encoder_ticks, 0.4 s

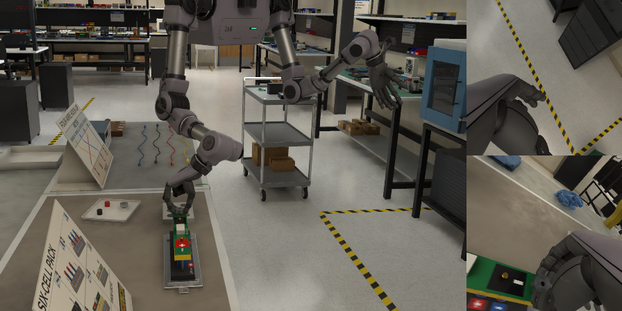R joints 0 13 81 -10 -110 138, 297 -449 106, -1 1 -100, -80 -60 0, 19, tips 15 29 124, 22 64 125, 5 62 124, -12 43 56, -28 40 51. L joints 17 0 114 -20 -106 141, 526 348 388, 81 -4 -58, 45 -61 66, 96, tips 15 12 123, 26 -105 124, 5 -106 125, -16 -106 122, -40 -102 103. Torso joints 766. Base. Camera 1371 -1272 672, -69 67 -29, 69 72 2
2050,2194,2966,1929,794,3622,19,15,29,124,22,64,125,5,62,124,-12,43,56,-28,40,51,2243,2046,3343,1815,840,3657,96,15,12,123,26,-105,124,5,-106,125,-16,-106,122,-40,-102,103,766,0,0,2048

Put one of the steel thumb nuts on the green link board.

2034,2192,2990,1907,810,3586,18,15,28,124,22,64,125,5,63,123,-12,43,56,-27,39,51,2243,2047,3343,1816,840,3657,96,15,12,123,26,-105,124,5,-106,125,-16,-106,122,-40,-102,103,766,0,0,2048
